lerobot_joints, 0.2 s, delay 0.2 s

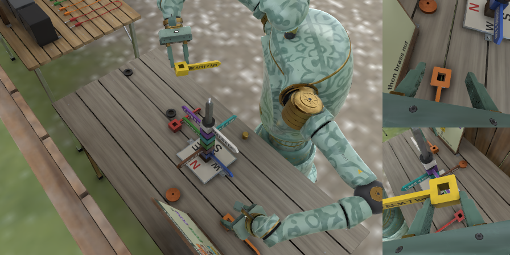R joints 129 32 -100 95 -54 67 -74, 499 6 1065, -15 71 -69, 96 27 7, 43. L joints 115 124 -115 113 -82 71 -92, 323 480 815, 41 -50 -76, -77 -64 1, 67. Torso joints 204. Base. Camera 457 874 1871, 0 -58 -81, -100 1 -1
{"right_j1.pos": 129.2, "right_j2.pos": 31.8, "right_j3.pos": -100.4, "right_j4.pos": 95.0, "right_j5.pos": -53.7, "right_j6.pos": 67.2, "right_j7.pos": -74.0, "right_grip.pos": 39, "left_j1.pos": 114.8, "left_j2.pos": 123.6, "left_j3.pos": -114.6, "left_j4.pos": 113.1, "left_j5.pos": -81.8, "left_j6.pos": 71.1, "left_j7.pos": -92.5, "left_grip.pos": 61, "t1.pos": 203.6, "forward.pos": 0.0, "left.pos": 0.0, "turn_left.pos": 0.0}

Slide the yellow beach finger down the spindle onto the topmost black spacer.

{"right_j1.pos": 132.7, "right_j2.pos": 14.7, "right_j3.pos": -94.8, "right_j4.pos": 80.1, "right_j5.pos": -48.2, "right_j6.pos": 79.9, "right_j7.pos": -82.1, "right_grip.pos": 30, "left_j1.pos": 115.1, "left_j2.pos": 124.2, "left_j3.pos": -117.2, "left_j4.pos": 112.3, "left_j5.pos": -81.7, "left_j6.pos": 68.2, "left_j7.pos": -92.9, "left_grip.pos": 61, "t1.pos": 203.9, "forward.pos": 0.0, "left.pos": -0.1, "turn_left.pos": 0.0}
